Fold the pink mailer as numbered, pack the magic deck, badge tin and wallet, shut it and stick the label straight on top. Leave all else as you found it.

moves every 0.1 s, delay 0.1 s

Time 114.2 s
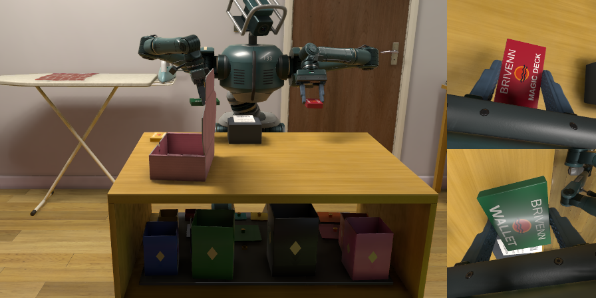C517 R484591686522597504483500598072e425545743 L586588687502577436400500497056e651555755

B487468530
B487467531
B487466532
B486465532
B486464533
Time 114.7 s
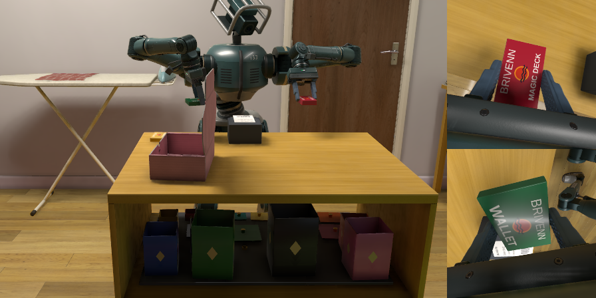C517 R480591687522597506471500596072e415545736 L582588700510577437401500484056e638555776

B486464534
B485463535
B485462535
B485462535
B485462536
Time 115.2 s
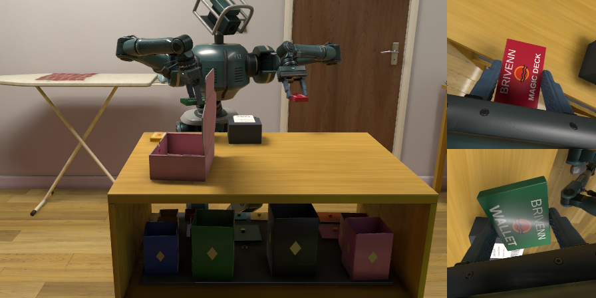C517 R476591688521597509458500591072e405545728 L575588714518577439404500471056e621555797

B485461537
B484460537
B484460537
B484460537
B484460538
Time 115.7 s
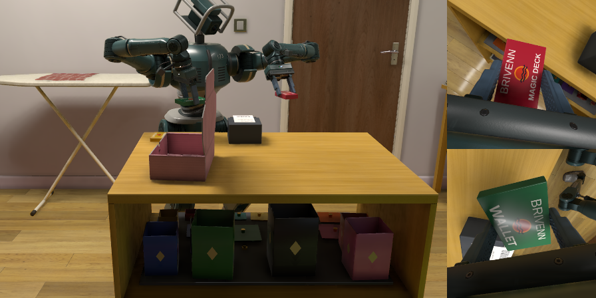C517 R472591688519597512446500584072e395545718 L566588729527577442409500458056e599555817

B484459538
B484459538
B484459538
B484459538
B484458538
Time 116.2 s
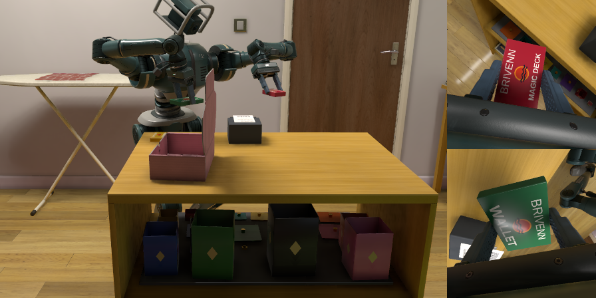C517 R467591688517597515434500575072e387545706 L554588742535577447416500445056e574555834

B484458539
B484459539
B484459539
B484459538
B484459538
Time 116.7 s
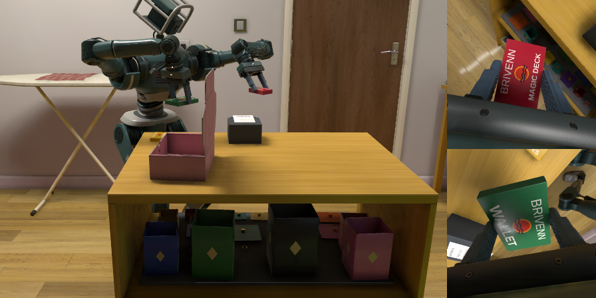C517 R462591687514597517423500563072e381545692 L539588754543577453426500432056e547555847

B484459538
B484460538
B484460537
B485460537
B485460537
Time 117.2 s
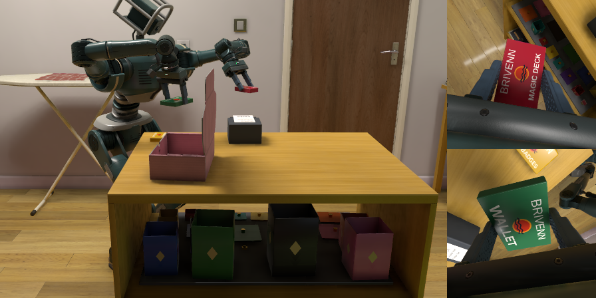C517 R458591685512597519415500553072e377545679 L526588762549577459436500423056e518555856

B485461536
B485462536
B485462535
B485463535
B485463534
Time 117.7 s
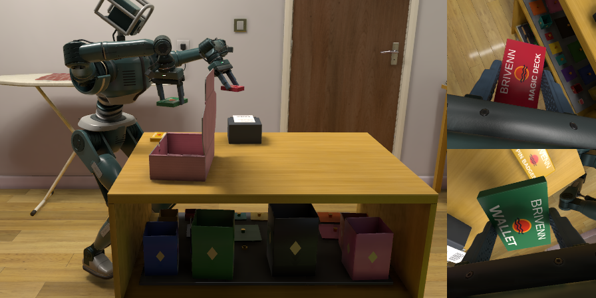C517 R454591683509597521409500540072e375545665 L511588768554577466447500415056e490555860

B486464534
B486465533
B486466532
B486466532
B487467531
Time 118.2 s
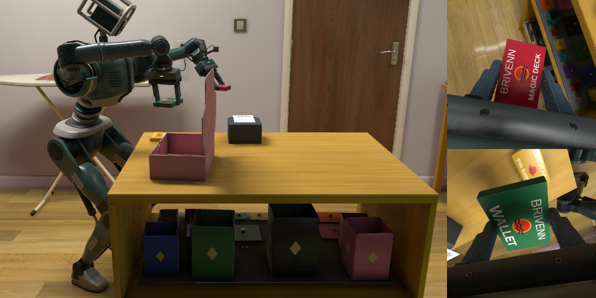C517 R451591680506597522404500527072e374545653 L495588772558577474460500409056e464555861

B487468530
B488469529
B488469528
B488470527
B488472527
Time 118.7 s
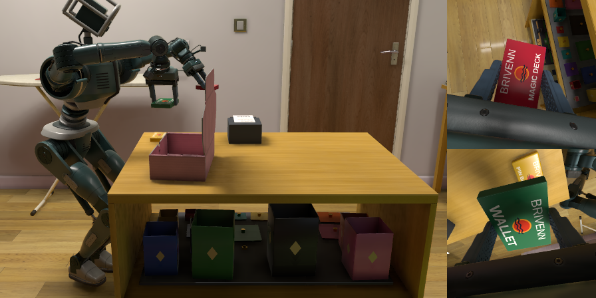C517 R449591678504597522402500518072e375545642 L483588774561577480469500405056e442555859

B489473526
B490474525
B490475524
B490476522
B490477521
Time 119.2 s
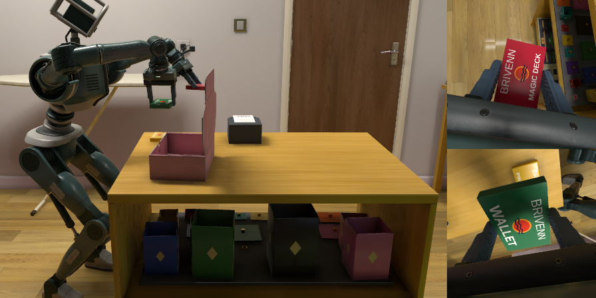C517 R447591675502597522400500507072e377545633 L471588775562577486479500402056e423555855

B491478520
B492479520
B492480518
B492482517
B493483516
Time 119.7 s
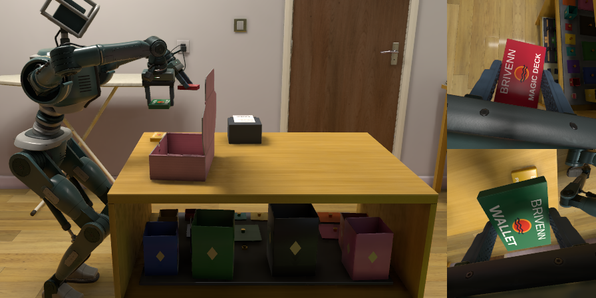C517 R445591673500597523400500501072e379545626 L464588774563577491485500401056e408555851

B494484515
B494486513
B494487512
B495488511
B496490510
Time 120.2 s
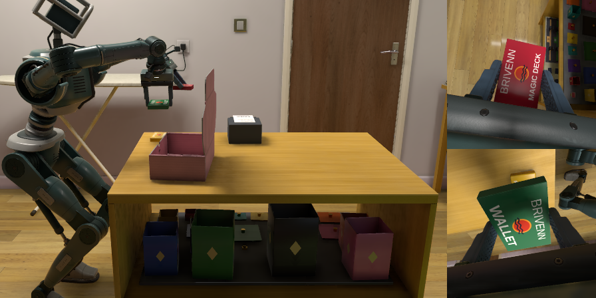C517 R444591672499597523400500496072e381545621 L457588773564577494490500400056e399555847

B496491509
B497492508
B497494506
B498495504
B499496503
